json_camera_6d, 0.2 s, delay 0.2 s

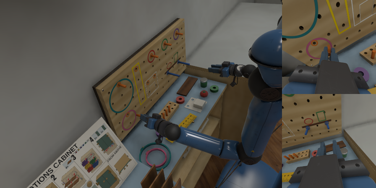R 434 -157 1311, -66 -16 74, 68 -55 48, 25. L 15 124 1150, -59 -23 78, 78 8 62, 11. Base. Camera 1016, -17 -75 -64
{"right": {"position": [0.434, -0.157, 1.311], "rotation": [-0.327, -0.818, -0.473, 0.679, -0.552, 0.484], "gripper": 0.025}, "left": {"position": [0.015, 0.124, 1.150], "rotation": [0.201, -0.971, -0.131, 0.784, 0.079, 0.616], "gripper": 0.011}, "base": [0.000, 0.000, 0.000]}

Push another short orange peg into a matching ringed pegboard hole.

{"right": {"position": [0.434, -0.157, 1.311], "rotation": [-0.327, -0.818, -0.473, 0.679, -0.552, 0.484], "gripper": 0.025}, "left": {"position": [-0.006, 0.133, 1.123], "rotation": [0.377, -0.911, -0.164, 0.588, 0.099, 0.803], "gripper": 0.000}, "base": [0.000, 0.000, 0.000]}
